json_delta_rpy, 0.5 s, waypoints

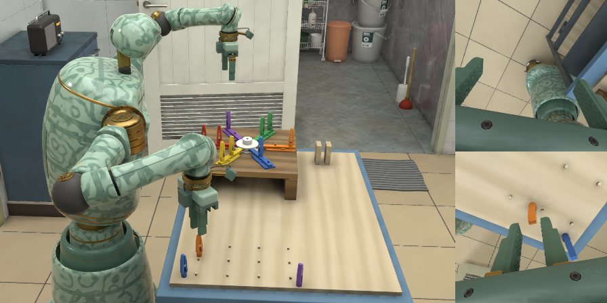R 273 -515 99, 1 2 -100, 38 -93 -1, 24. L 525 298 216, -1 0 -100, 0 -100 0, 110. Base. Camera 98 -1628 864, 19 87 -44, 98 -21 1

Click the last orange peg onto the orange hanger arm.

{"right": {"position": {"x": -0.3, "y": -1.9, "z": -38.1}, "rotation": {"roll": -0.4, "pitch": 0.1, "yaw": 0.5}}, "left": {"position": {"x": 0.1, "y": 0.2, "z": 0.1}}}
